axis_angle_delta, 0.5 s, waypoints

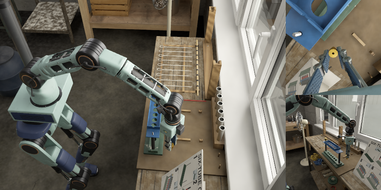R 636 -145 905, 0 0 -100, 54 84 0, 26. Base. Camera 637 -850 2017, -11 66 -74, 99 12 -4

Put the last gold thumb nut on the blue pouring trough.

position: -2.1 0.1 8.5; rotation: 0.00 0.00 1.00 42.3; gripper: 1.3
base: 0.0 0.0 0.0
